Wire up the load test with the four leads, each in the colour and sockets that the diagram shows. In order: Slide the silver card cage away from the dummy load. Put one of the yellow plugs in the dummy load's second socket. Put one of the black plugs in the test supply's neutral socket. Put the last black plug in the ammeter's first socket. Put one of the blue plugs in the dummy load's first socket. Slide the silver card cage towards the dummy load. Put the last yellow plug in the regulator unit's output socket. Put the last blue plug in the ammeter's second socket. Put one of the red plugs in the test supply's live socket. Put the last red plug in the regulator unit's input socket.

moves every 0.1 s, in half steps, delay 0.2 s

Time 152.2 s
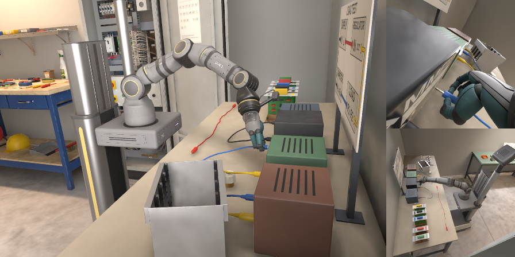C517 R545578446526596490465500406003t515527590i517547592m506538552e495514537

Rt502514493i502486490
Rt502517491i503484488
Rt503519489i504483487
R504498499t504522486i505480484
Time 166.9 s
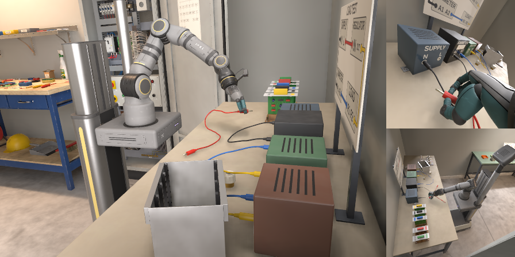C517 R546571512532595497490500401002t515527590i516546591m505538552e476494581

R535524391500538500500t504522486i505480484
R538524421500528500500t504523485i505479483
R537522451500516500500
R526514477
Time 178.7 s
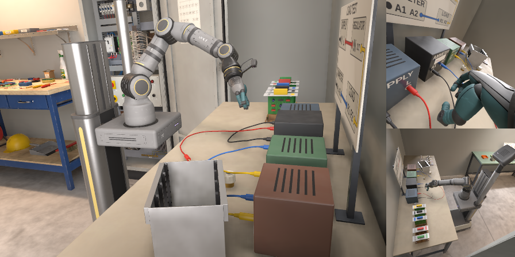C517 R543558492533594491474500403017t514519590i514560591m506537563e477491573

B501490500
B502475500
B504461500
B505454500
B504458500
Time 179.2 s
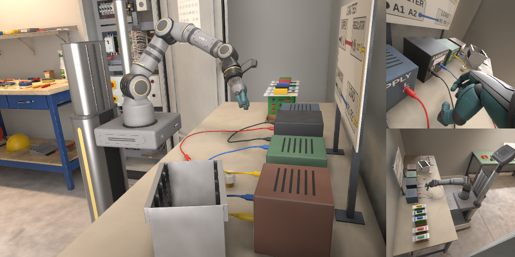C517 R541558486533594491474500403017t514519590i514560591m506537563e475491564

B502470500
hold
hold
hold
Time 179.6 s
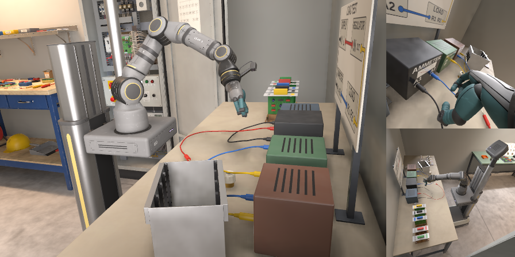C517 R537559469533594492474500403017t514519590i514560591m506537563e472491551

hold
hold
hold
hold
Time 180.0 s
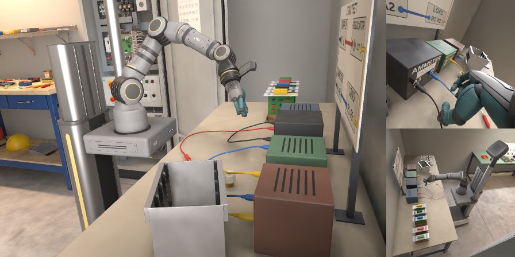C517 R538558471533594491474500403017t514519590i514560591m506537563e472491552

R489504499500506500500
R477510499500514500500
R458516501500526500500
R444520501499534498500
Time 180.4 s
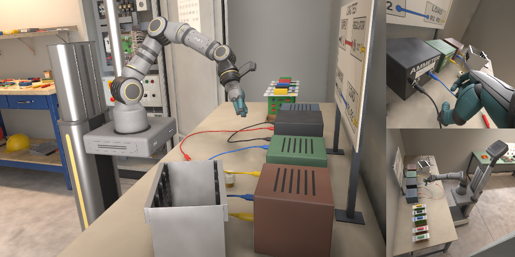C517 R536559471533594490471500404017t514519590i514560591m506537563e472491552

R435524501499538498500
R432526503499540498500
R427528502500542500500
R427528502498542501500
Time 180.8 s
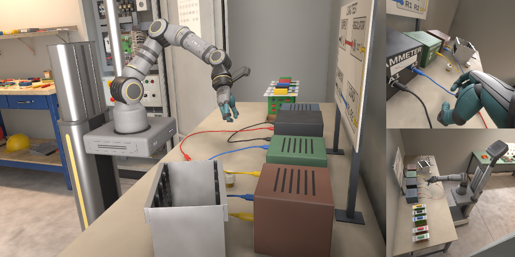C517 R525563471531594483450500413017t514519590i514560591m506537563e472493558

R425528501498542501500
R425528503498540501500
R425528501500542500500
R427528502500542500500
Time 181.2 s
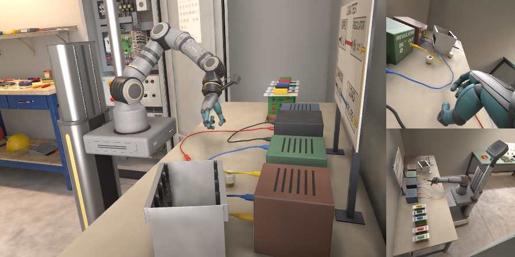C517 R511568471526593474430500429017t514519590i514560591m506537563e473497562

R429528501499542498500
R431528501498540501500
R433528500498540501500
R439528500500538500500
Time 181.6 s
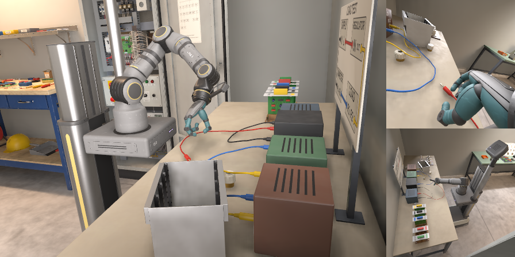C517 R498573471519593468414500449017t514519590i514560591m506537563e475500564

R452522500500530500500
R465516501500522500500
R481508500500512500500
R491504499
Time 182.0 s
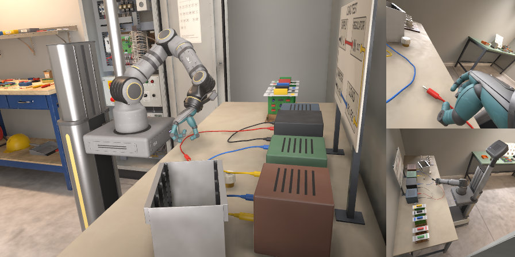C517 R489578472512593464406500467017t514519590i514560591m506537563e478502564

hold
hold
hold
R505506482500498500500
R510516465500496500500
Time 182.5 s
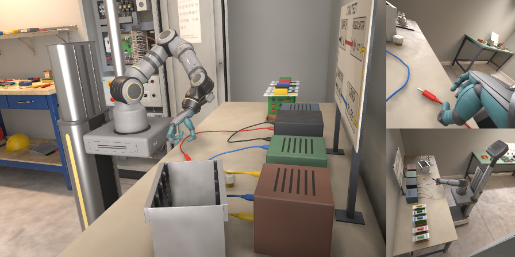C517 R487578472512593464405500470017t514519590i514560591m506537563e478503564

R513530448500494500500
R514542443500492500500
R511546455
R506542473
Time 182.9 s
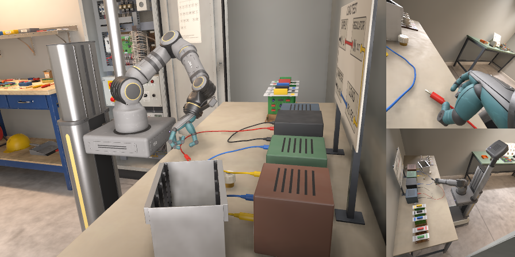C517 R489583464512593465406500467017t514519590i514560591m506537563e484505558

R501528491
hold
R500504500
hold
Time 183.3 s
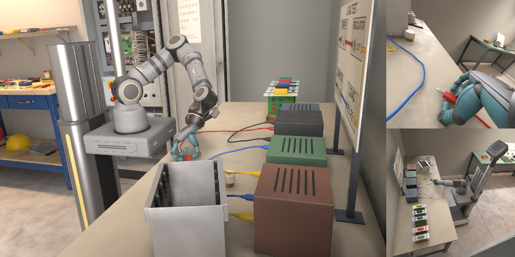C517 R490588461513593465406500465017t514519590i514560591m506537561e487508554

Rm499500501
Rm499500502
Rt500503500i500497500
Rt500505500i500495500m500500501
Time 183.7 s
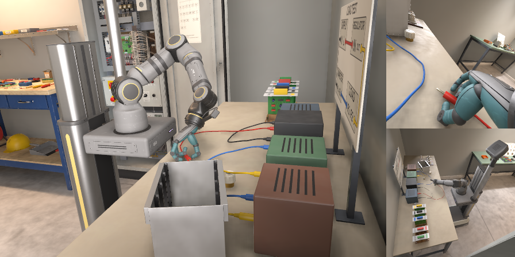C517 R490588461513593465406500465016t514519590i514560591m505537561e487508554

hold
Ri500495500
Rt500502500i500495500
Rt500502500i500495500
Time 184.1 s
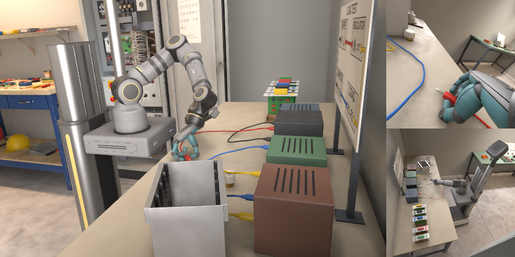C517 R490588461513593465406500465010t514524590i515555591m505537561e487508554

Rt500502500i500495500
Rt500498500i501495500
Ri501495500
Ri501495500
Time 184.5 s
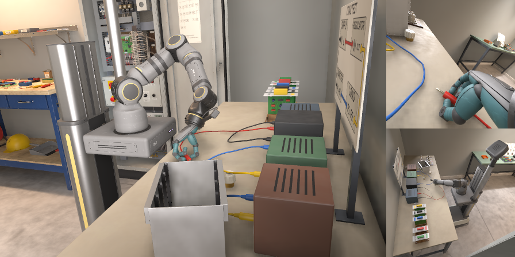C517 R490588461513593465406500465006t514525590i515549592m505537561e487508554

Rt500505499i500496498
Rt501515494i502489492m500500499
Rt503523488i504483485m500500497
Rt503524486i505481484
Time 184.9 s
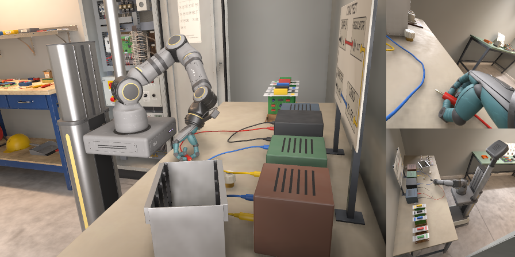C517 R490589461513593465406500465004t515525590i516545591m505537561e487508554

Rt503524485i505480484m500500497
Rt503523486m500500497
hold
Rm500500498
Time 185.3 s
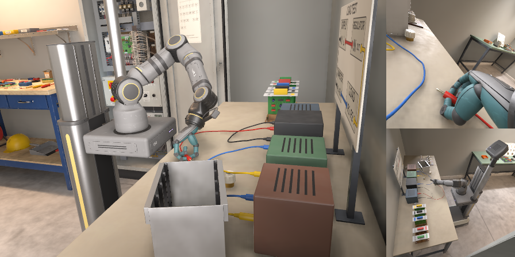C517 R490589461513593465406500465002t515527589i516546591m505537557e487508554

Rm500500498
hold
R499498498m500500498
R501480497501496502500
R505458494501492502500t503521487i505480485m500501498
R514432483503482501500t502517490i504483488
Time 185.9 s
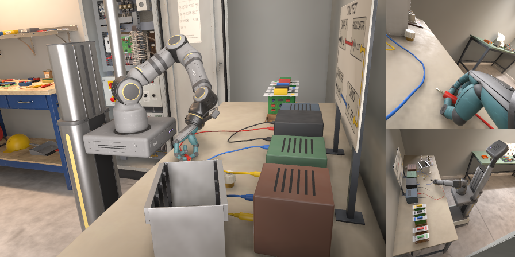C517 R490588461513593465406500465001t515528590i516546591m505537554e487508555

R524418469503472501500t502513493i503487491m500501498
R538424454503464501500t501510495i502489493
R549440443503460501500
R563464432503458501500m500500501
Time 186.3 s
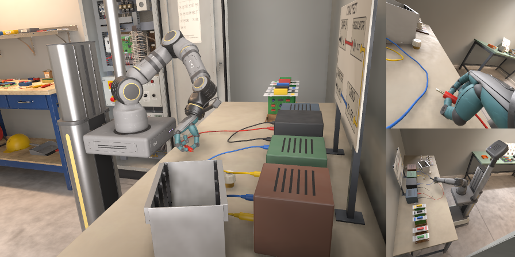C517 R493576458516593468411500454002t514527590i516546592m505538552e482501553

R570480423503458503500t502512494i502488492
R575494420503458503500t503514493i502485490
R573502420503458501500t503517491i503484488
R568510424503456501500t503519489i504482486
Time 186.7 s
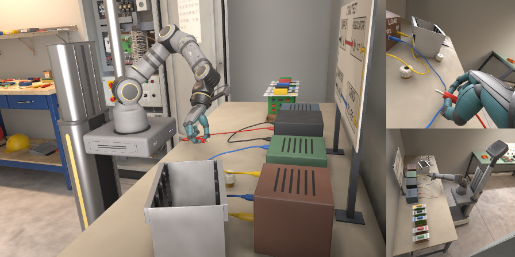C517 R504570446522594475426499433003t514527590i516546592m505538552e483499542

R559518427503458501500t504521487i505480484
R556526432503460501500t504523486i505479483
R555534441503462501500
R551534455500472500500
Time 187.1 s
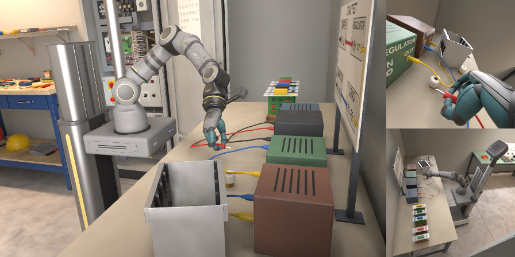C517 R516572433526595483446500416002t514527589i516546591m505538552e485501528

R545528469500482500500
R529518485
Rt504520487i504481485
Rt504517490i504483488
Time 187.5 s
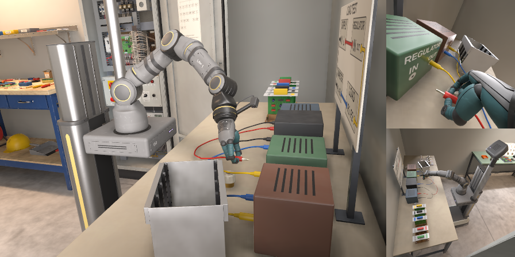C517 R525577425527596488460500408002t514528590i516546591m505538552e486506520

R500500500t503513494i503487492m500500499
Rt502510495i502489493
hold
R502500499m500500501
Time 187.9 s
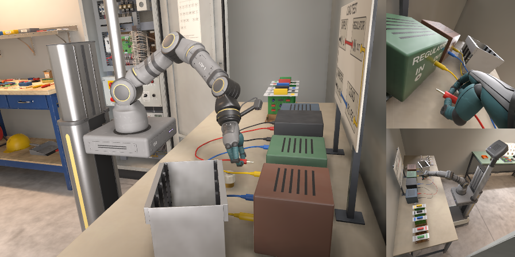C517 R526578425527595488461500408002t514527590i516546592m505538552e486506520

R513500496499500498500
R524498490499500496500
R534498487
R538498486499502496500
